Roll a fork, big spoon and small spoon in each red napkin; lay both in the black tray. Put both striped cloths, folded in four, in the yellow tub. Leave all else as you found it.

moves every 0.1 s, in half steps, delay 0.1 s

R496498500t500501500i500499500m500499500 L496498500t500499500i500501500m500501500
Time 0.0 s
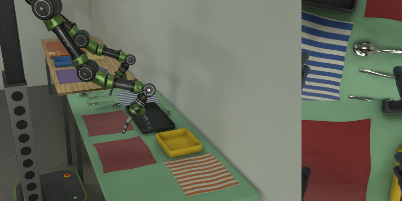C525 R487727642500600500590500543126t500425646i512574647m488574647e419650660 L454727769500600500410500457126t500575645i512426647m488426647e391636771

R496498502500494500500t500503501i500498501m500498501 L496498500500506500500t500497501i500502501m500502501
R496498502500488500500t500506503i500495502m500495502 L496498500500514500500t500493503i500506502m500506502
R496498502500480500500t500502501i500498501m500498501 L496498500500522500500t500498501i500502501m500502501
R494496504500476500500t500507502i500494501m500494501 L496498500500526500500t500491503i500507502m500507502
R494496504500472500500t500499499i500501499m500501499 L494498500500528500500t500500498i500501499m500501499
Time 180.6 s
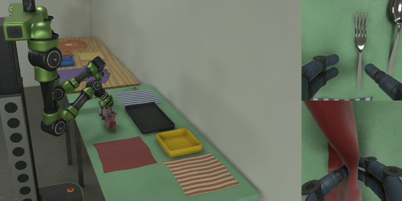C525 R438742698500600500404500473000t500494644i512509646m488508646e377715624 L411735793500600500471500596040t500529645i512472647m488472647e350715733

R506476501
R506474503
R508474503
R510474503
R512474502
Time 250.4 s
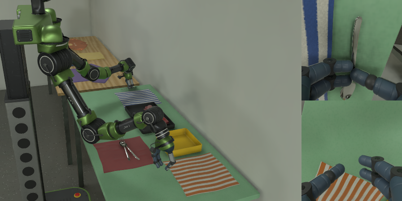C525 R520717545500600500423500564021t500480645i512519647m488519647e437701588 L466749838513599506459500591000t500507628i512493630m488493630e403690759

L498486498
L498486500
L498486500
hold
hold
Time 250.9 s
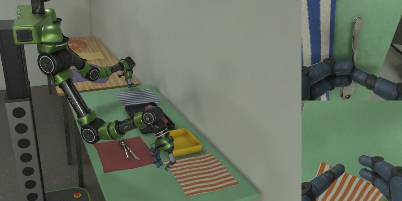C525 R520717545500600500423500564021t500480645i512519647m488519647e437701588 L466747838513599506459500591000t500507628i512493630m488494630e403690759

hold
hold
R496500515500498500500 L500480484500504500500
R496500531500496500500 L500462468500508500500
R493500543500494500500 L500448454500510500500
R494500549500492500500 L499450446500512500500
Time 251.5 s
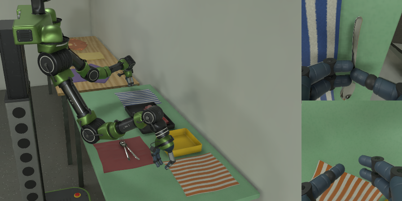C525 R520717547500600499422500563021t500480645i512519646m488519647e437701589 L466743836513599506461500592000t500507628i512493630m488494630e403691758

R492500551500492500500 L499460442500514500500
R493502555500492500500 L498474434500516500500
R493502557502492500500 L497482428500518500500
R493502561502490500500 L496486422498520500500
R492502565502490500500 L497486412498522500500
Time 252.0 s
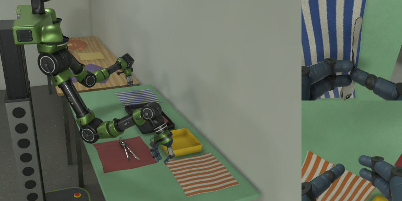C525 R520718558500600500419500559021t500480645i512519647m488519647e434703594 L466737823513599505471499596000t500507628i512493630m488494630e399698750

R490502570500488500500 L496486404498524500500
R489502572500488500500 L495488394500528500500
R485504576500486500500 L492488386500530500500
R484504581502486500500 L491490376500534500500
R482504583502486500500 L490490370498536500500
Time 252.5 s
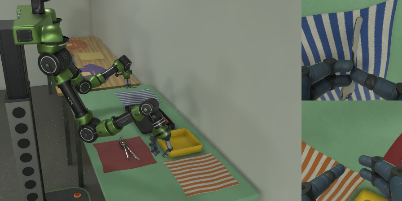C525 R518718572500600499414500552021t500480645i512519647m488519647e431706599 L465734804514599502488499599000t500507628i512493630m488494630e392705739

R481506587502484500500 L489492362498538500500
R479506587500484500500 L491492358498540500500
R475506590500484500500 L490494352498540500500
R471506590500484500500 L490494352498542500500
R469506592502482500500 L488496352498542500500
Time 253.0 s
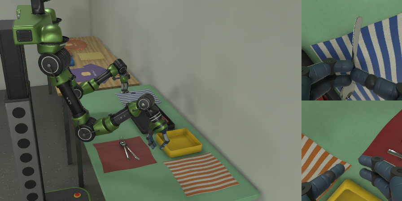C525 R515720589500600500409500542021t500480645i512519647m488519647e426709605 L464733776514599499514500599000t500507628i512493630m488494630e382711727

R467508593502482500500 L490498354498544500500
R465508591502480500500 L490498356498544500500
R465508591500480500500 L491500360498542500500
R465508589500480500500 L491500362498542500500
R465508589500482500500 L490502366498542500500
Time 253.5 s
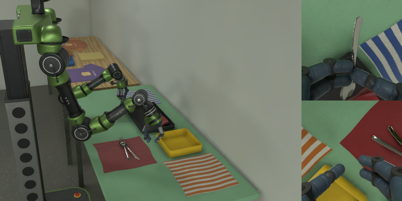C525 R509722607500600500405500530021t500480645i512519647m488519647e419711610 L462733747512599495542500591000t500507628i512493630m488493630e372714718

R464510587500482500500 L490504370498542500500
R466510583502482500500 L491506376498540500500
R465510579502482500500 L491506382498538500500
R467508577502482500500 L492506386498536500500
R469508572500484500500 L493506392498536498500t500495497
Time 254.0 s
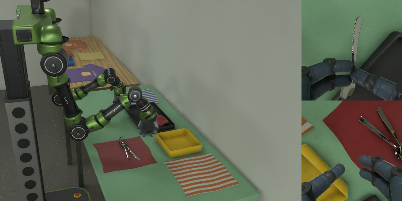C525 R502724624500600500402501518021t500480645i512519647m488519647e413713613 L460734722510599491565500576000t500507628i512493630m488493630e365715715

R470508568500484500500 L491506398498534498500
R472508564500486502500 L492508404498532500500
R471508562502486502500 L493508410498530500500
R471508558502486502500 L494508416498528500500
R472508554502486500500 L494506420500528500500
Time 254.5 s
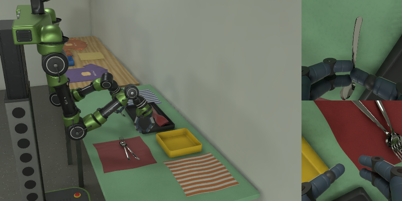C525 R497726637500600500400500508021t500480645i512519647m488519647e409714615 L458735703508599489580500559000t500506629i512493630m488493630e363715714

R474508552500488500500 L493506426500526500500
R476508549500488500500 L493506428500526500500
R478506547500488500500 L494508432498524500500
R479506543500490500500 L494508438498522500500
R484504530 L495506456498516498500
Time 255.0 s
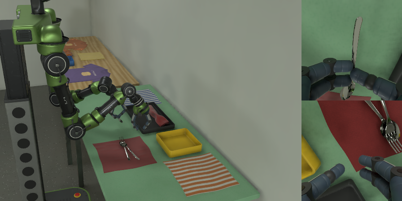C525 R493727647500600500400500499021t500480645i512519647m488519647e407714616 L457737688505599488590500544000t500506629i512493630m488493630e363715713

R490502517502496500500
L497500490
hold
R498498500500500500500
hold
B500497500
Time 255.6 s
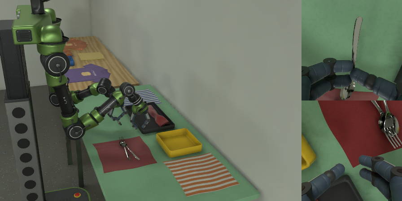C525 R491728650500600500400500497021t500480645i512519647m488519647e406714617 L457738684505599487592500539000t500506629i512493630m488493630e363715712

B500490501
B499478501
R499500494 B499466501
B498455502
B498446503
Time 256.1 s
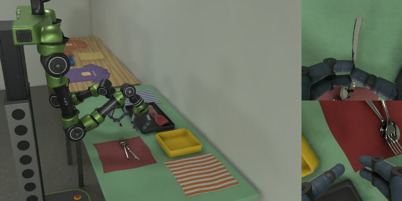C525 R494728642500600500400500497021t500480645i512519647m488519647e410714605 L460738675506599487592500540000t500506629i512493630m488493630e367715700

B498439503
B498436502
B498434503
B498434503
B498436503
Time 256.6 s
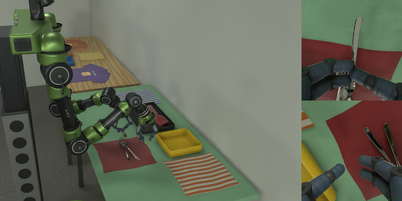C525 R502728615500600500400500496021t500480645i512519647m488519647e417714580 L468738648506599487591500540000t500506629i512493630m488493630e373715675

B498441502
B498448502
Lt500495496i500502500 B498457502
B499468502
B499480501
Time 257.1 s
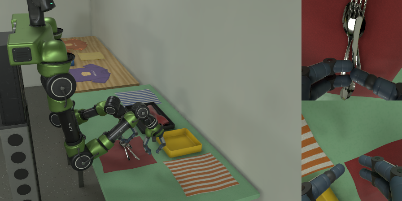C525 R511728587500600501400500495021t500480645i512519647m488519647e426714553 L476738620506599488591500541000t500506628i512493630m488493630e381715648

B500491500
hold
hold
hold
hold
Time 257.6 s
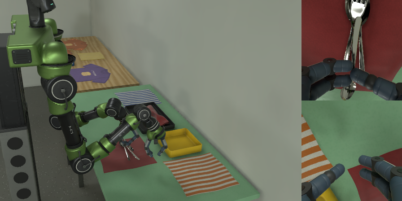C525 R512728584500600500400500495021t500480645i512519647m488519647e428714548 L477738616506599487591500541000t500506628i512493630m488493630e383715643

hold
hold
hold
hold
L498504502502500500500
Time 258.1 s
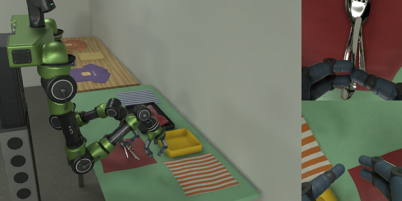C525 R513728583500600500400500495021t500480645i512519647m488519647e428714548 L478738616506599487591500541000t500506628i512493630m488493630e383715643

L500510500504498502500
L502518500506498503500
L504522500509496505500
L504524502511496505500
L502526502511496505500
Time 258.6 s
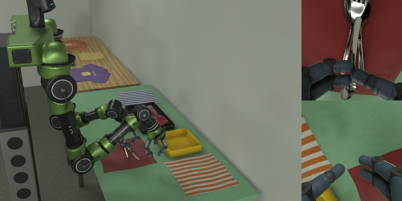C525 R512728583500600500400500495021t500480645i512519647m488519647e428714548 L478740616504599490591500542000t500506628i512493630m488493630e384715642

L502522502510496503500
L502520502508496503500
hold
L500506500
hold
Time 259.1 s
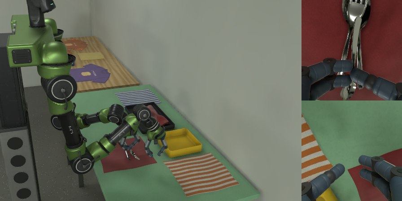C525 R512728583500600500400500495021t500480645i512519646m488519647e428714548 L479745617502600497589500545000t500506628i512493630m488493630e386715641

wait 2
L498500500
L498504500
L498508500502500500500
L498510500
L498510500502500502500
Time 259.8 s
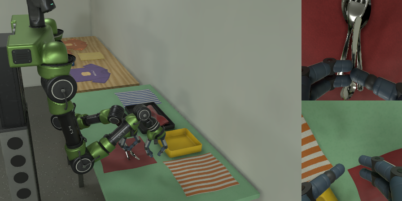C525 R512728583500600500400500495021t500480645i512519647m488519647e428714548 L479746617502600497589500545000t500506628i512493630m488493630e386715641

L498510498502500502500
L498510498
L498508498502500502500
L498508500
L498508500502500500500
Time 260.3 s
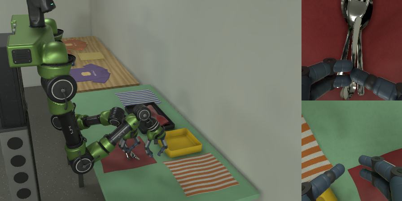C525 R512728583500600500400500495021t500480645i512519647m488519647e428714548 L479748616500600499589500545000t500506628i512493630m488493630e386715641

L498508500502500500500
hold
hold
hold
hold
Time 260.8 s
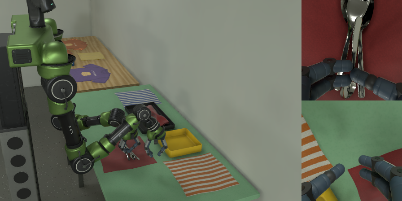C525 R512728583500600500400500495021t500480645i512519647m488519647e428714548 L479749617500600500589500545000t500506628i512493630m488493630e386715641

hold
Lt500498498i500501499m500501499
L498498500t500501500i500500501m500499500
Lt500502500i500498500m500498500
Lt500503500i500497500m500497500
Lt500505500i500495500m500496500
Lt500507501i500494500m500493500
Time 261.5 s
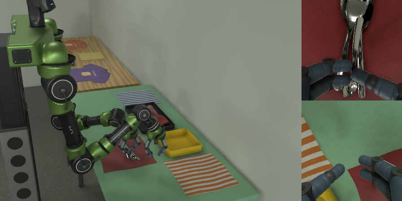C525 R512728583500600500400500495021t500480645i512519647m488519647e428714548 L479749617500600500589500545000t500508628i512491630m488492630e386715641

Lt500506501
Li500497500
hold
R495502509500496500500 L498490500t500501500i500499500
R488510521500490500500 L498476500500502500500t500501500
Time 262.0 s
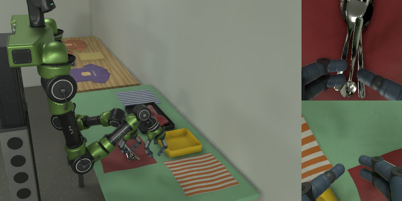C525 R512728583500600500400500495021t500480645i512519647m488519647e428714548 L479749617500600500589500545013t500516629i512485630m488485630e386715641

R482518536500484500500 L498464502
R478524542500482500500 L496458502
R478524542500480500500 L499460512500502500500
R482522538500482498500 L503466526502504502500
R484520536500482500500 L509472549
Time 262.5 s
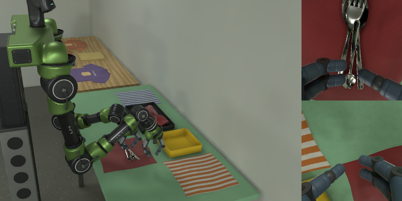C525 R510732590500600500401500484021t500480645i512519647m488519647e426714548 L479742618500600500590500544015t500517629i512485630m488485630e387715641

R485520532500484500500 L518478577500504500500
R487520529500486500500 L522482596500504500500
R487518527502486500500 L523486610500504500500
R488518525502488500500 L521492608500504500500
R486516522500490500500 L516496601
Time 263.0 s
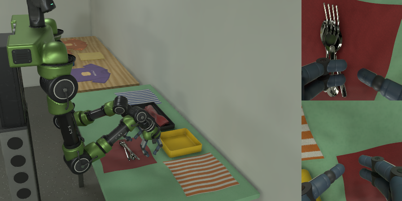C525 R507736596500600500403500474021t500480645i512519647m488519647e425714548 L483739634499600500591501541015t500517629i512485630m488485630e388715642

R488516519500492500500 L511500587502504498500
R490512517500492500500 L508502578
R491512515t500499500 L505504568
R491510513500494500500 L504504560500502500500
L503504546
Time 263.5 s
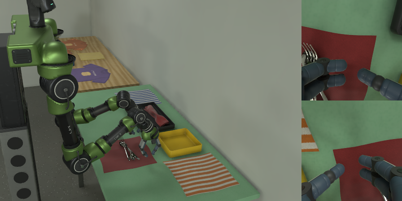C525 R506739600500600500405500469022t500480645i512519647m488519647e424715548 L485739650500600500592500540015t500517629i512485630m488485630e389715644

L501502530
hold
R498500500
hold
hold
hold
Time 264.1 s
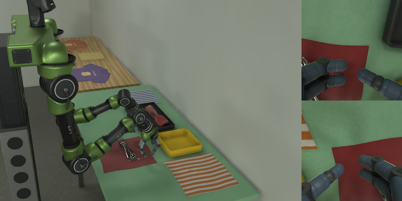C525 R505740601500600500406500467022t500479645i512519647m488519647e423715548 L486740655500600500592500539015t500517629i512485630m488485630e389715645

hold
hold
R500498498
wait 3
Li500499501m500499501
Lt500507507i500493507m500493507
Lt500525517i500475516m500475516
Lt500545517i500461516m500461516
Lt500546509i500455509m500455509
